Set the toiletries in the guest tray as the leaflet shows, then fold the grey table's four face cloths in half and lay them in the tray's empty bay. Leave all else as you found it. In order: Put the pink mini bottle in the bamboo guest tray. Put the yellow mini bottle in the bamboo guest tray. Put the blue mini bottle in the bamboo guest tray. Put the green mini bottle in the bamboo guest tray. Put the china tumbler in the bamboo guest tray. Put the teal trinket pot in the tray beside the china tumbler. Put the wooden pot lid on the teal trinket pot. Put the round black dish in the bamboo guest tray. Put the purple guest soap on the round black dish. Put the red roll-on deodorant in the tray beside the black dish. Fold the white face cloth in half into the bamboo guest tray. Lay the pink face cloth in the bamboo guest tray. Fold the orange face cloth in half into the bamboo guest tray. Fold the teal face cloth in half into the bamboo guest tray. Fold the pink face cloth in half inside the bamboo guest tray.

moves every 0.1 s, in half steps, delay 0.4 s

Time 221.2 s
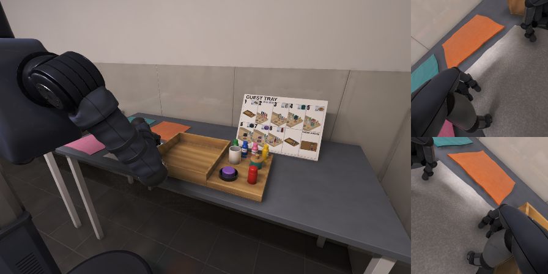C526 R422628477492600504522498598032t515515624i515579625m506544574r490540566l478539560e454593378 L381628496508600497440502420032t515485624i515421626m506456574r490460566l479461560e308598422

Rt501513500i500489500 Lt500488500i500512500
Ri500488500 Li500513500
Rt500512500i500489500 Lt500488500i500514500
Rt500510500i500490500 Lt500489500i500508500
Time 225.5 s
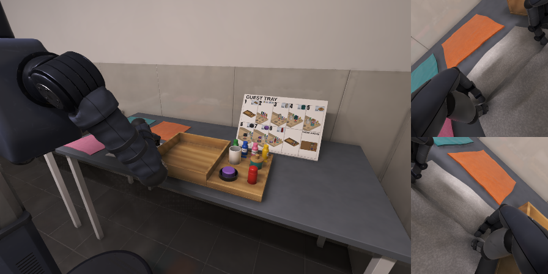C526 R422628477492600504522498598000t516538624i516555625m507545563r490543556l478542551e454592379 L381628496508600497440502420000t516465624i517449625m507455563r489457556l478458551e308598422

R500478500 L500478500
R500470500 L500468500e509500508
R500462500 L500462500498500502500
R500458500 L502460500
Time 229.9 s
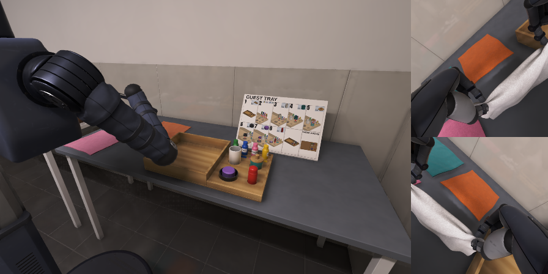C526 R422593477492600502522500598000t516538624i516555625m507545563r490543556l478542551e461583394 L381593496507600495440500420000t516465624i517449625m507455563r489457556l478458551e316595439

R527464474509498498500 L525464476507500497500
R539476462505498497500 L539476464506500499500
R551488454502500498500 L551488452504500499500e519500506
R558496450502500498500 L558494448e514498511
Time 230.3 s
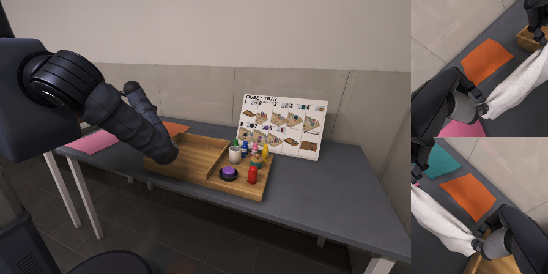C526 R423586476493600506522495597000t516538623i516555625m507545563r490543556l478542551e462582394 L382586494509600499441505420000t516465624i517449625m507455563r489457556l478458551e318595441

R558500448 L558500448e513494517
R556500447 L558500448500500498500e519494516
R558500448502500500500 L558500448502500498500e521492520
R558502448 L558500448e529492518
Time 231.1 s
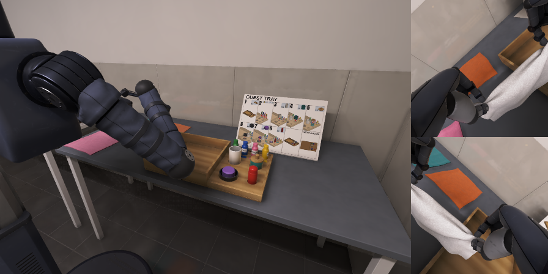C526 R446583456495599511521491597000t516538623i516555625m507545563r490543556l478542551e479580368 L405583474511599504441509420000t516465624i517449625m507455563r489457556l478458551e327593446

R561500446502500498500 L558500448e553484512
R561502446 L558500448502500498500
R559502446 L557500445
R556500447502500500500 L557500445
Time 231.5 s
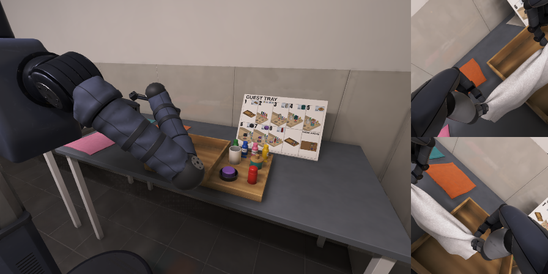C526 R458583445496599511521490597000t516538623i516555625m507545563r490543556l478542551e486573349 L418583463511599505441511420000t516465624i517449625m507455563r489457556l478458551e336589453

R556500447 L558500448500502498500e560490484
R556502449 L556500449e554478504
R548508458 L548508458e545474512
R539518466498500500500 L539518466498500500500e530476512
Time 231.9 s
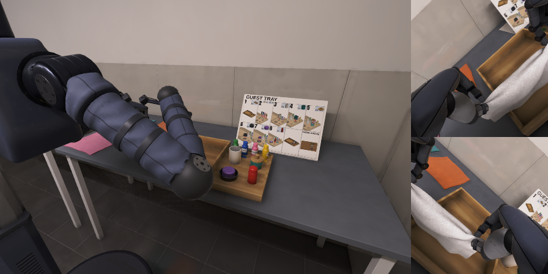C526 R471583433496599513521488597000t516538623i516555625m507545563r490543556l478542551e490559328 L430583452512599506441512420000t516465624i517449625m507455563r489457556l478458551e349588449

R527530476496502501500 L525530476496500501500e514484513
R517536485494502501500 L513536486493500503500e503488517
R507540493491500502500e500498498 L507540495493500503500e494490521
R503542496491500502500e505496505 L502540498493500503500e490490521
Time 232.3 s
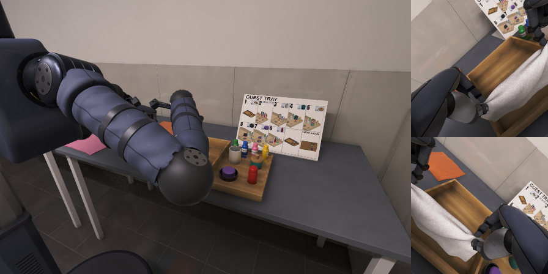C526 R481585424496599513521488597000t516538623i516555625m507545563r490543556l478542551e487550315 L441585442512599506441512420000t516465624i517449625m507455563r489457556l478458551e358583450

R502534498 L502532498493500503500e491492517
R500524498496500501500 L500524498e494494513
L500512498e497496508
R500502500 L498504500498500500500
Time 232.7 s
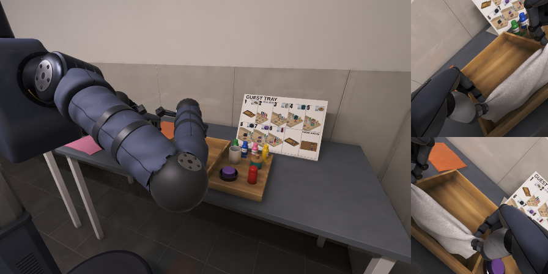C526 R484593422494600508522493597000t516538623i516555625m507545563r490543556l478542551e487550314 L443593440510599502441508420000t516465624i517449625m507455563r489457556l478458551e358580454

hold
L500498500
hold
hold
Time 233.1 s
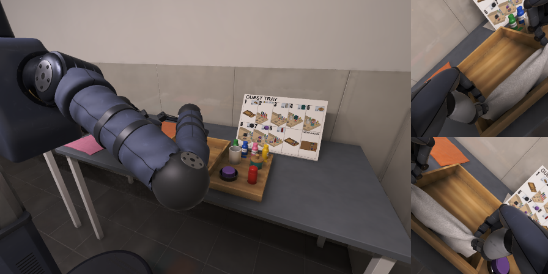C526 R484597421494600506522495598000t516538623i516555625m507545563r490543556l478542551e487551314 L443597440509600500441505420000t516465624i517449625m507455563r489457556l478458551e357580456

hold
hold
hold
hold
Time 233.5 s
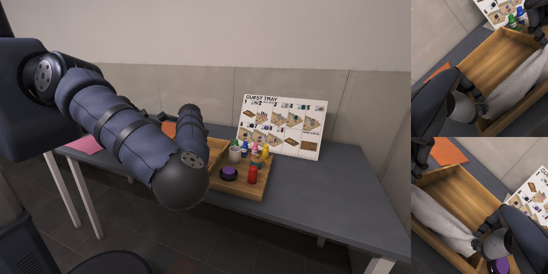C526 R484597421494600506522495598000t516538623i516555625m507545563r490543556l478542551e487551314 L443597440509600499441505420000t516465624i517449625m507455563r489457556l478458551e357580456

hold
hold
hold
hold
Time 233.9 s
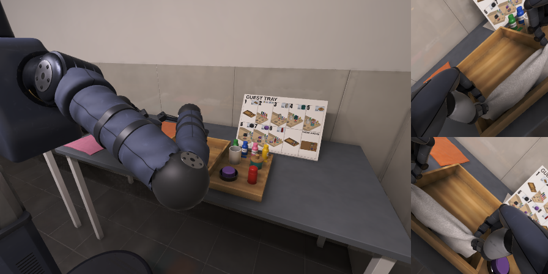C526 R484597421494600506522495598000t516538623i516555625m507545563r490543556l478542551e487551314 L443596440509600499441505420000t516465624i517449625m507455563r489457556l478458551e357580456

R500502500 L500502500
R502508502 L500508502
R501514504498500502500 L501514506498500502500
R504518511 L504518511
R507520516498500502500 L505520515496500501500
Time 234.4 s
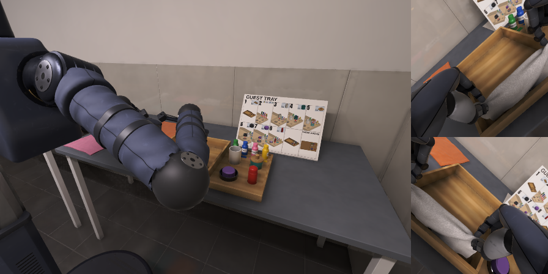C526 R484597421494600506522495598000t516538623i516555625m507545563r490543556l478542551e487551314 L443596440509600499441505420000t516465624i517449625m507455563r489457556l478458551e357580456

R509520520496500501500 L507522520496500501500
R508520522495500503500 L508522522496500501500
R508522524 L510522522496500501500
R510524524498500502500 L510524524496500501500
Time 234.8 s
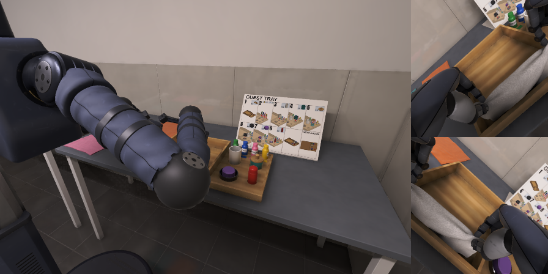C526 R485600423493600505522497598000t516538623i516555625m507545563r490543556l478542551e488552317 L444600441509600498441504420000t516465624i517449625m507455563r489457556l478458551e356580456

R512524525496500501500 L512524525498500502500
R512524525 L512524525498500502500
R512526525498500500500 L512526525
R512526525498500500500 L509528526498500500500
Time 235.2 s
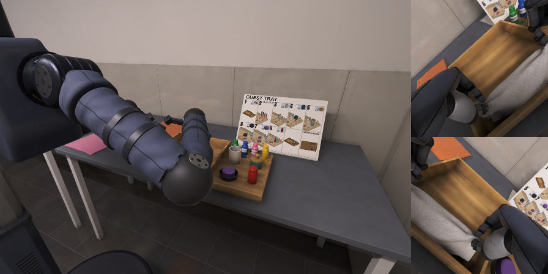C526 R486605427491600502522500598000t516538623i516555625m507545563r490543556l478542551e488557323 L446604446507600495441500419000t516465624i517449625m507455563r489457556l478458551e355580456

R510526524498500502500 L510528524498500502500
R510526524498500502500 L512526525498500502500e501494508
R512528525 L512526525496500499500
R511526526498500500500 L511526526
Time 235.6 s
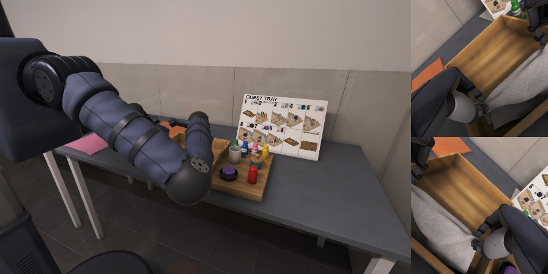C526 R489610433491600500521502598000t516538623i516555625m507545563r490543556l478542551e488563330 L448610451506600493441498419000t516465624i517449625m507455563r489457556l478458551e354580457

R511526526498500502500 L509526526498500502500
R510526524498500502500 L511526526498500502500
R510526524 L512526525
R510524522498500500500 L510524522498500500500
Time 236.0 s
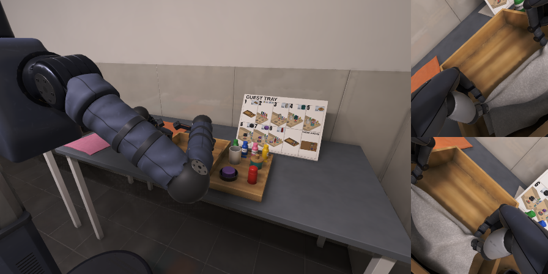C526 R491616438490599498521504598000t516538624i516555625m507545563r490543556l478542551e487568336 L451616456505599491441496420000t516465624i517449625m507455563r489457556l478458551e354580458

R509520518 L507518518498500502500
R506514513498500500500 L506514513498500502500
R504512511498500502500 L504512511498500500500
R504510509 L502512509498500500500
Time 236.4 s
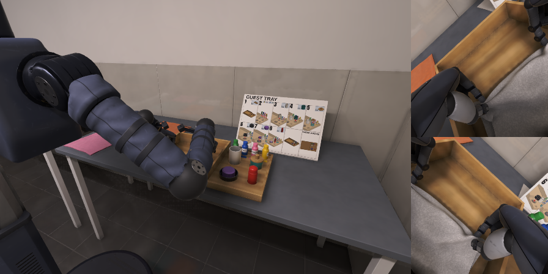C526 R494622443488599496521506598000t516538624i516555625m507545563r490543556l478542551e486572343 L453622462504599489441494420000t516465624i517449625m507455563r489457556l478458551e356579457

R503506507 L501508506
hold
L500500500
hold
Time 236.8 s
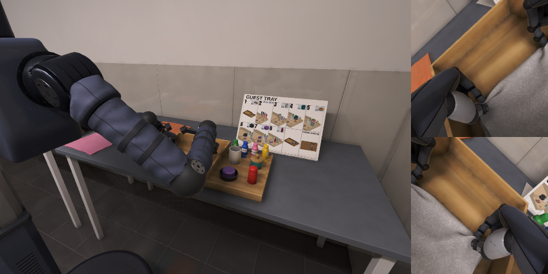C526 R495625446488599495521508597000t516538624i516555625m507545563r490543556l478542551e485573346 L454625464504599487441492420000t516466624i517449625m507455563r489457556l478458551e357579457

R498500500498500500500
R500500502t501513495i502487495m500500501r500499501l501499501 L500500502t501484494i502513494m500500501r500500501l500500501
R501500504t500498499i500503499m500500502r500498503l501498503 L501500504t500499499i500496500m500500502r500501504
R503500505t499482501i499519501m500500506r500499505l501499505 L503500507t499515500i498477501m500501506r501502509l501502505
R503500507t499477501i499524501m500499509r500498508l500498505 L503500507t499520500i498475501m500501510l501502507
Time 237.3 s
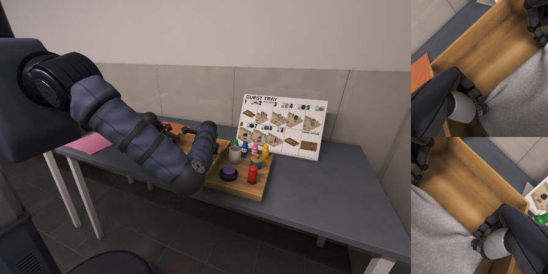C526 R495626447488599495521508597000t516538624i516555625m507545563r490543556l478542551e485573347 L455625465504599487441492420000t516466624i517449625m507455563r489457556l478458551e357579457

R503498507t499477501i499522501 L503498507t500522500i499474500r500501505
R503498507t500489500i500510500l500500502 L503498507t500511500i500488500r500500502l500501504
R503496507t500497500i500503500m499500502r500500502l500500502 L503496507t500503500i500496500r500500501l500500502
R503494507502500500500 L503494507
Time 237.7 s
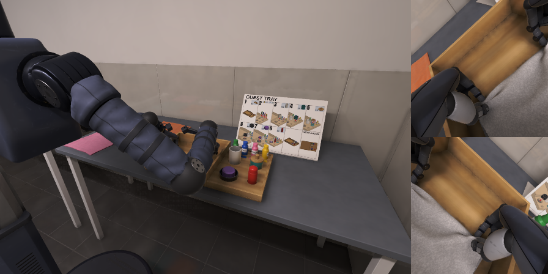C526 R496626447488599494521509597010t515529624i516564625m507545567r490542560l479541554e485573348 L455626466504599487441492420010t515471624i516437625m507456567r490459562l478460554e357578457

R503488507502500498500l500500502 L503488507502500498500
R503484507502500498500m500500501 L503484507
R503482507502500498500l501500501 L503482507504500499500
R503482505504500499500 L503482505
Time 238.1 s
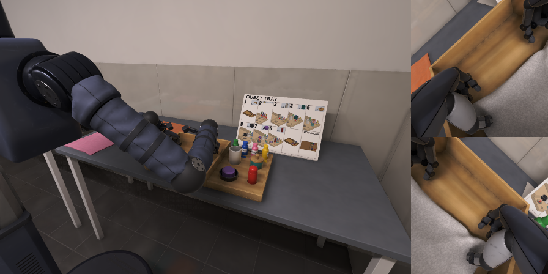C526 R496625449488599494521509597033t515514624i515580626m506544573r490540565l478540558e485574349 L456625467504599487441492420034t515487624i515420626m507456574r490459566l478461559e358578458

R502478502 L502478502502500498500
R500474500502500498500 L500474502502500498500
R498464498504500499500 L496464499504500499500e499490514
R497452495505500497500 L497452495504500499500
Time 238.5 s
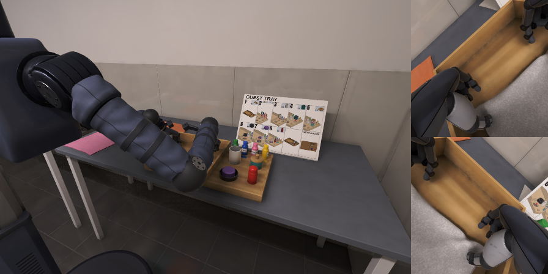C526 R497622450489599496521507598033t515514624i515580626m506544574r490540566l478540559e486573350 L456622469504599489441494420033t515486624i515421626m507456574r490459566l478461559e358577459

R497446493505500497500 L495448493504500499500
R498446491504500499500 L496448491504500499500
R497458493 L497458493504500499500
R499470496502500500500 L499470496
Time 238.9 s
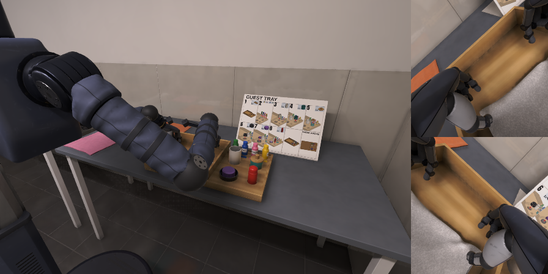C526 R497615450490599499521503598033t515514624i515580626m506544574r490540566l479540559e487571348 L456615469506599492441497420033t515486624i515421626m507456574r490459566l478461559e358575461

R498484498 L498482500
L498492500500500500500
hold
L500502500
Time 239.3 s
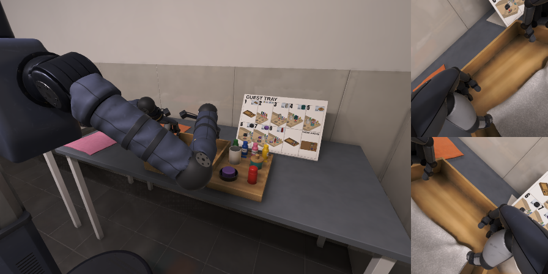C526 R496605449491600501521501598033t515514624i515580626m506544574r490540566l479540559e490568346 L456605467507600495440500420033t515486624i515421626m507456574r490459566l478461559e359573462

hold
B500500505
B500500516
B500500533
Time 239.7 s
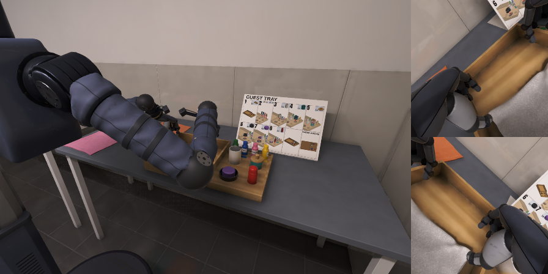C526 R496604449491600502521500598033t515514624i515580626m506544574r490540566l479540559e490567345 L455604467507600495441500420033t515486624i515421626m507456574r490459566l478461559e359573463

R497498504 B500500548
L495500503 B500500560
R497500504 B500500568
R498500502 B500500572
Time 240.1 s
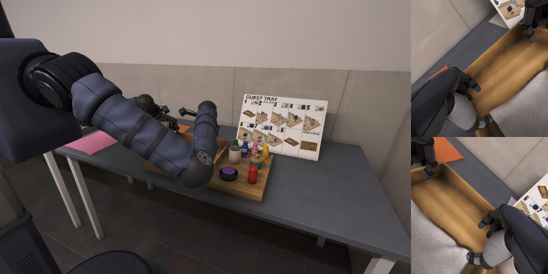C526 R493604454491600502517500599033t515514624i515580626m506544574r490540566l479540559e491567351 L451604471507600495444500417033t515486624i515421626m507456574r490459566l478461559e354573462

B500500570
B500500565
B500500557
B500500545
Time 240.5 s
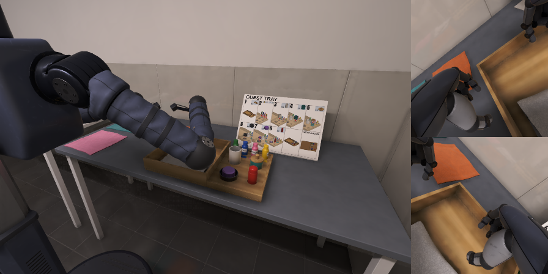C526 R477604475491600500500500600033t515514624i515580626m506544574r490540566l479540559e492568376 L432604484508600496459500409033t515486624i515421626m507456574r490459566l478461559e336573458

B500500529
R502500498 B500500513
R505500497 L504498499
hold
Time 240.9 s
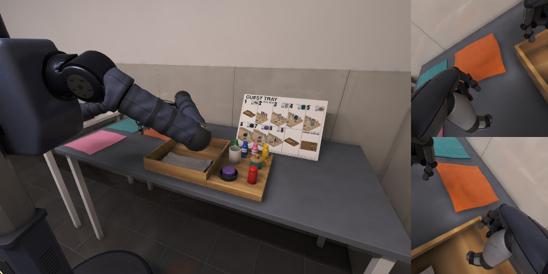C526 R455604493491600498482500598033t515514624i515580626m506544574r490540566l479540559e489568397 L410604494509600498476500403033t515486624i515421626m507456574r490459566l478461559e321573452

hold
hold
hold
R490500500500502500500 L489500502500502500500
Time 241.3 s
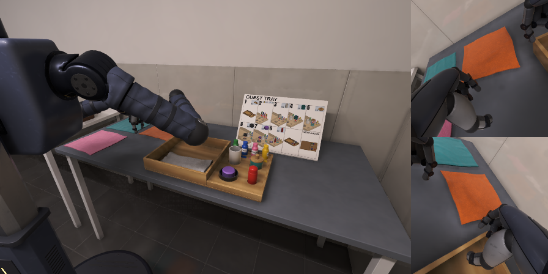C526 R451604496491600498478500598033t515514624i515580626m506544574r490540566l479540559e488567400 L406604496509600498480500402033t515486624i515421626m507456574r490459566l478461559e320573451

R477500502500504500500 L479500506500504500500
R458502505500506500500 L461502513500506500500
R440502505500508500500 L445504521500508500500
R421502508500510500500 L428504526500510500500
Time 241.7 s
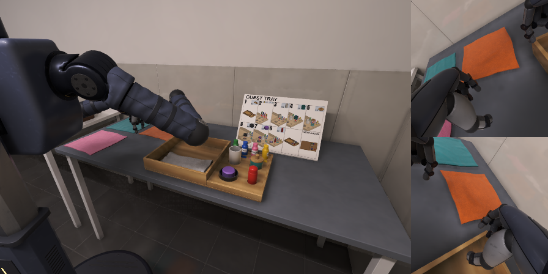C526 R451604496491600498479500598033t515514624i515580626m506544574r490540566l479540559e488568400 L406604496508600498480500402033t515486624i515421626m507456574r490459566l478461559e319573451

R409504508500514500500 L415504529500512500500
R403504509500514498500 L407504532500514500500e409490498
R399504508500514498500 L404504533500516500500e407484495
R399504510500516500500 L404504533500516500500e412482490
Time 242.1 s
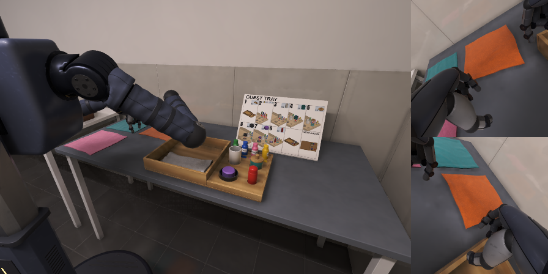C526 R441604497491600498484500599033t515514624i515580626m506544574r490540566l479540559e482573404 L397604499508600498475500403033t515486624i515421626m507456574r490459566l478461559e309574451

R399506510500516500500 L404506533498514498500e417480485
R399504510500516500500 L405506531498514498500
R399504510500514500500 L404504533500516500500
R399504510500514500500 L404504533500516500500
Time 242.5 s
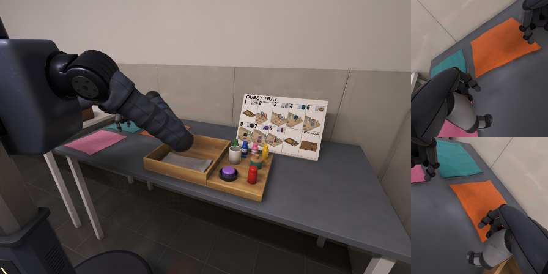C526 R420605499491600499494500600033t515514624i515580626m506544574r490540566l479540559e468582412 L377605506508600497464500407033t515486624i515421626m507456574r490459566l478461559e290571449

R399506508500516498500 L404504533500514500500
R401506508500514498500e424502539 L405506531500514500500
R405508509502514500500e440490542 L409508530500514500500
R417512509502512500500e441492532 L420512528500512500500
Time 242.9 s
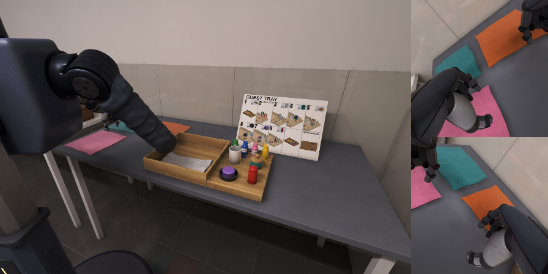C526 R398606501491600500506500600033t515514624i515580626m506544574r490540566l479540559e450587421 L356606513508600496454500411033t515486624i515421626m507456574r490459566l478461559e274566446

R428518507500510500500e440498519 L431518524500510500500
R434524506500508500500 L437524521502508500500
R438526507502508500500 L440528519502508500500
R438528507502506500500e449492511 L440530517500508498500
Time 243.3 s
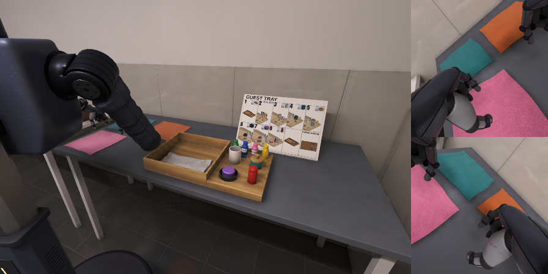C526 R378608503492600502517500599033t515514624i515580626m506544574r490540566l479540559e435586429 L337608519507600495445500416033t515486624i515421626m507456574r490459566l478461559e264561442

R438528507502506500500e461480523 L442528518500506498500
R442528506502506500500e470472533 L446528517502506500500
R450526505502506500500e474472534 L452526516502506500500
R462518505500506500500e479478527 L463520512502506500500
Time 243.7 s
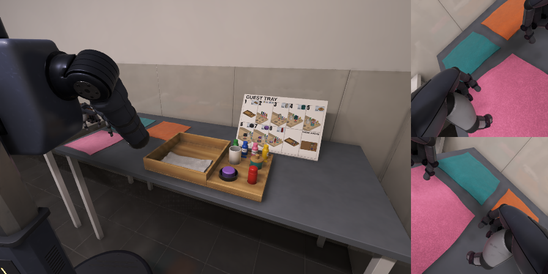C526 R362614505492600503523499597033t515514624i515580626m506544574r490540566l479540559e422586431 L321614524508600495439501421033t515486624i515421626m507456574r490459566l478461559e261560440

R475510504500504500500e485484518 L477512506
R488504500 L489506502
hold
hold
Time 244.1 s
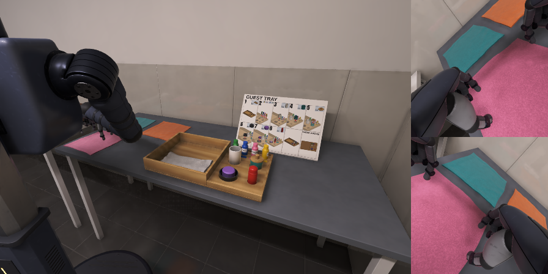C526 R351620506493600504528498596033t515514624i515580626m506544574r490540566l479540559e416580437 L311619528508600496436502424033t515486624i515421626m507456574r490459566l478461559e261560440

hold
R502508500 L502508500
R502518500e509496506 L502516498
R504526499e514490513 L503524496
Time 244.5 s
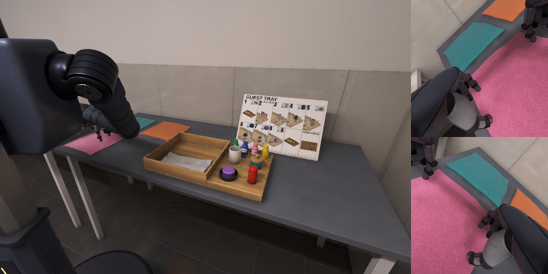C526 R349620506493600504528498596033t515514624i515580626m506544574r490540566l479540559e415579438 L310620528508600496435502424033t515486624i515421626m507456574r490459566l478461559e261561440

R506528501498500500500e516488513 L504528499
R506524499498498502500e512492510 L504526499
R504518499e509494508 L504520499
R502512498e507492507 L500514498
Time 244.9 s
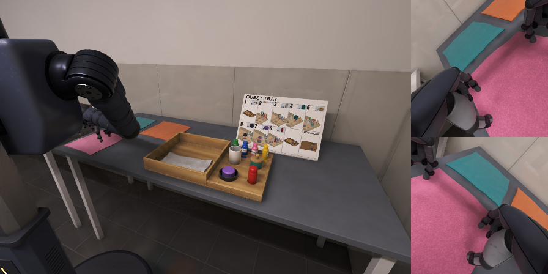C526 R349623506493600504528498596033t515514624i515580626m506544574r490540566l479540559e417578440 L310622528507600496435502424033t515486624i515421626m507456574r490459566l478461559e262562440

R500510500e502492509 L500510498
R500508500e502492509 L500508500
R500506500e502492509 L502506500
R500504500
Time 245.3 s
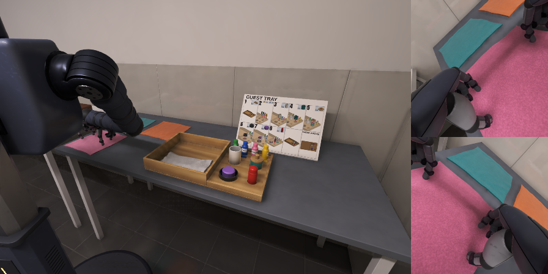C526 R350627506492600503527499596033t515514624i515580626m506544574r490540566l479540559e419577441 L311627528507600496435502424033t515486624i515421626m507456574r490459566l478461559e264563440

L500502500
Ri500499500 Lt500499500
hold
Rt501504500i500496500 Lt500494500i500504500
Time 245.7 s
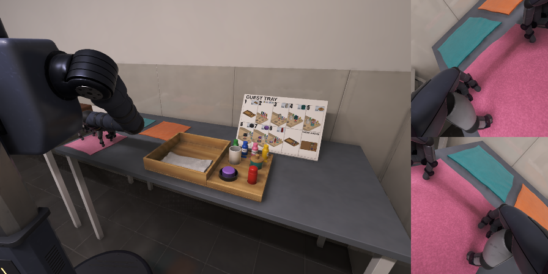C526 R350629506492600503527499596033t515514624i515580626m506544574r490540566l479540559e420575443 L311629527507600496435502424033t515486624i515421626m507456574r490459566l478461559e264564440

Rt500512500i500488500 Lt500487500i500512500
Ri500488500e502492509 Lt500488500i500512500
Rt500512500i500487500 Lt500488500i500513500
Rt500512499i500493499 Lt500489500i500508500
Rt500510499i500493499 Lt500490500i501508500
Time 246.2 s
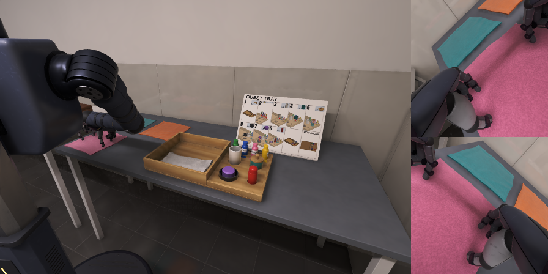C526 R350629506492600503527499596030t515516625i515577626m506544574r490540566l479540559e419575443 L311629527507600496435502424028t515483624i515424626m507456574r490459566l478461559e264564440

Rt500506499i500494499 Lt501492498i502512497
Rt500505500i500495500 Lt502483494i504521493m500500497r500500497l501500497
Rt500501500i500499500 Lt502480493i504524492
Rt501510497i501491497m500500498r500500499l500500499 Lt501483494m500500497
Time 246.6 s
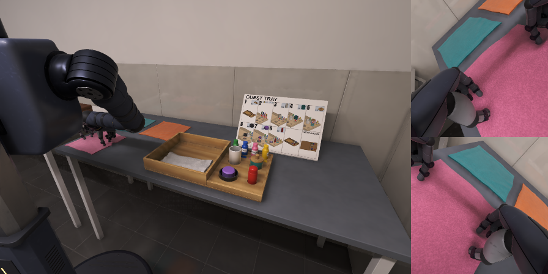C526 R350629506492600503527499596011t515528625i515565625m506544574r490540566l479540559e420574444 L311629527507600496435502424011t515471625i515435626m507456574r490459566l478461559e264564440

Rt502520494i503482494m500500497r500500497l500500497 Lt501484495i502515494m500500497r500500497l501500498
Rt502524492i503479492 Lt500486496i501512495m500500497l501500498
Ri503484494m500500497r500500497 Lt500490497i500508497m500500497r500500497l500500498
Rt501516494m500500497r500500497l501501498 Lt500493498i500505498m500500497r500500497l500500498
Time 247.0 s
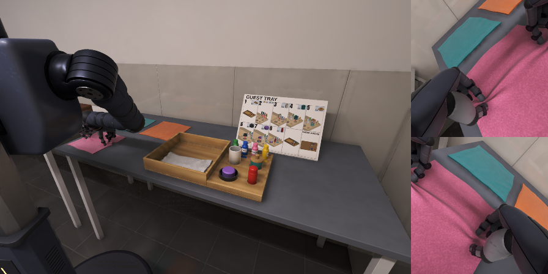C526 R350629506492600503527499596009t515529625i515562625m506544574r490540566l479540559e420574444 L311629527507600496435502424000t516465623i518448624m507456571r490460563l479461557e264564440

Rt501514495i502488495m500500497l501501498 Lt500496499i500503499m500500497l500500498
Rt500511497i501490497m500500497r500500497l501501498 Lt500498500i500502500m500500497r499499498l500499498
Rt500507498i501494498m500500497r500500497l500500498 Lt500499500i500501500m500500499l500499499
Rt500504499i501496499m500500497l500500498 Lt500499500i500500501m500500501r499499501l500499501
